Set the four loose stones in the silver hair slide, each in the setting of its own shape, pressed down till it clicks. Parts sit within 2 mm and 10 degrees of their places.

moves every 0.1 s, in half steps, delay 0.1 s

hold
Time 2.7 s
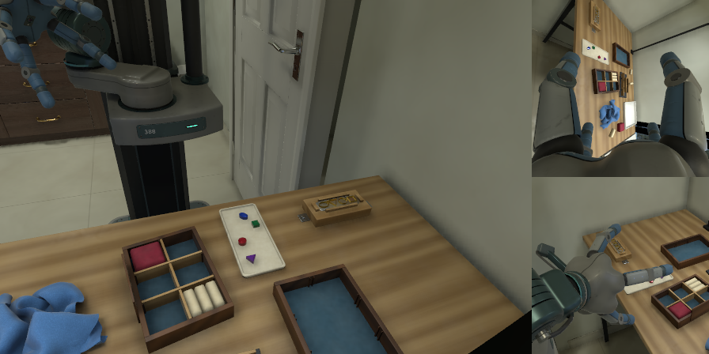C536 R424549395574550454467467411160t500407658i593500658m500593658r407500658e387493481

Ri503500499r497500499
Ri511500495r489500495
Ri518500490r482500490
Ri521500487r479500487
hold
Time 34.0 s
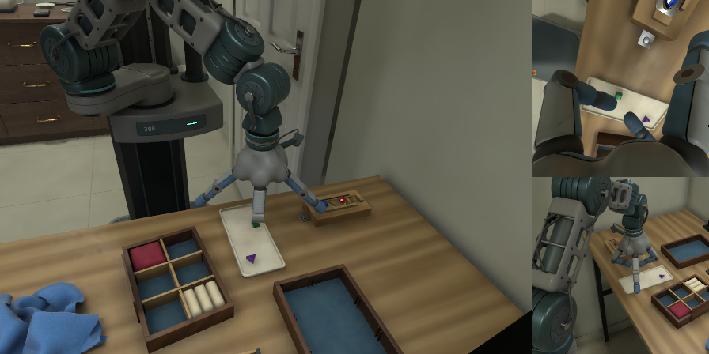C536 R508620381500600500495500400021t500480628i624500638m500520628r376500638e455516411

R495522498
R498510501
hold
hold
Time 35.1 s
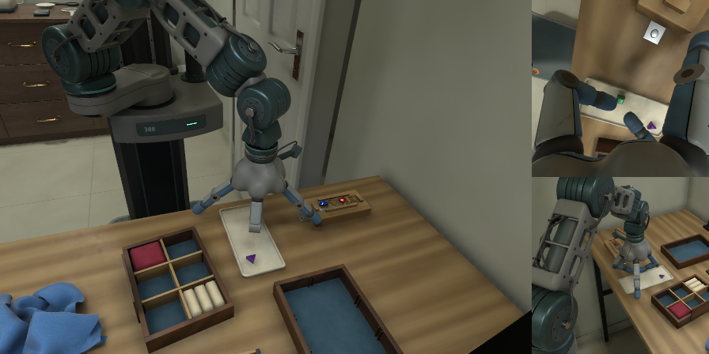C536 R508625380500600500495500400021t500480628i624500638m500520628r376500638e456520410

R500520500
R500518500
R500512500
hold
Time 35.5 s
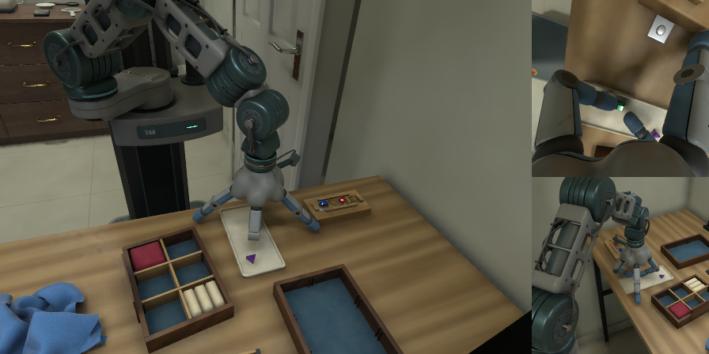C536 R508628380500600500495500400021t500480628i624500638m500520628r376500638e457521409

hold
hold
Rt500505500m500494500
hold
Rt500505500
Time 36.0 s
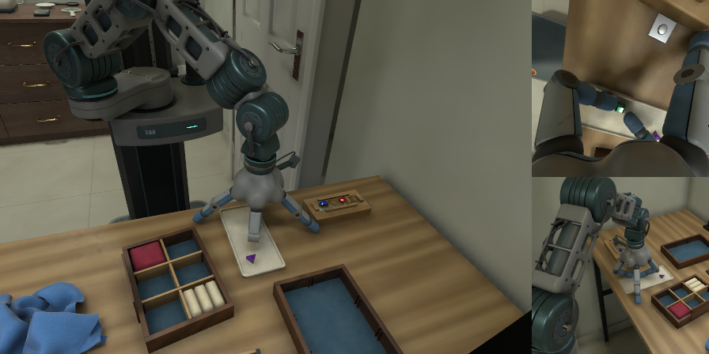C536 R508629380500600500495500400016t500482628i624500638m500518628r376500638e457521409

Rt500505499m500494499
Rt500505500m500494500
Rt500505500
Rt500500499m500499499
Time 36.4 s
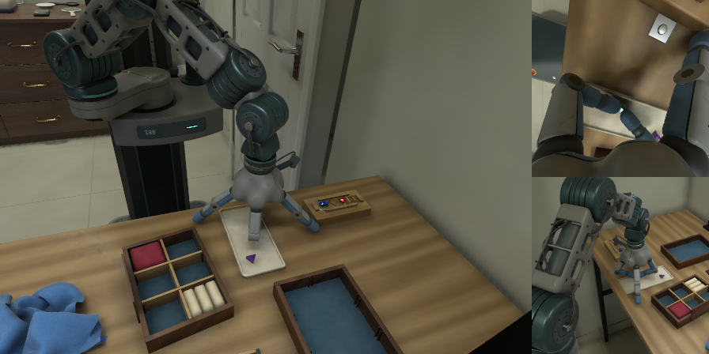C536 R508628380500600500495500400005t500488629i624500638m500512629r376500638e457521409

Rt500501498i499500501m500498497r502500502
Ri498500502r504500504
Rt500501499i497500503r505500504
Rr505500505
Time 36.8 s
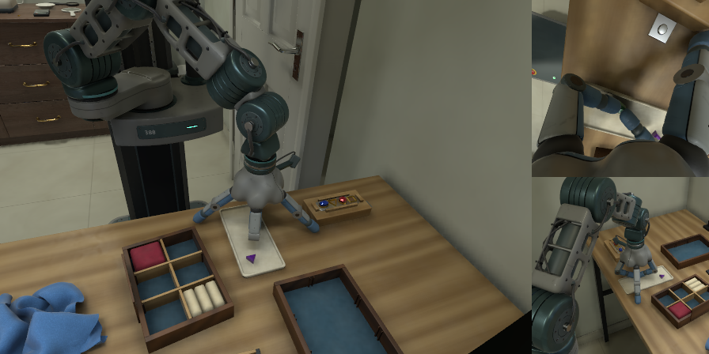C536 R508629380500600500495500400005t500488628i623500639m500512628r378500640e457521409

hold
R500502500
R500498500i497500502r502500501
R500490500
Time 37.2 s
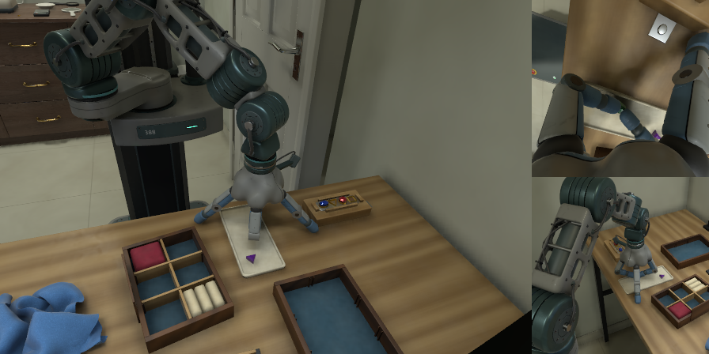C536 R508628380500600500495500400005t500487628i622500640m500512628r380500642e457521409

R504474498
R505458498500498500500i496500503
R515444495498498495500
R529432491493496484500
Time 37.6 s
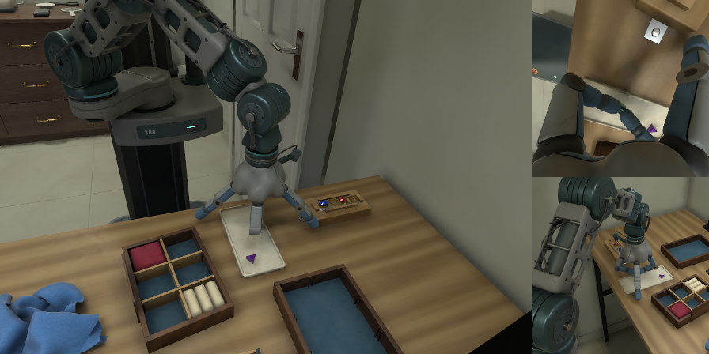C536 R509622380500600500496500400005t500487628i618500643m500512628r381500642e455517411

R543430489486494473500
R553436487479492463500
R565446489478488460500
R576454493476484460500
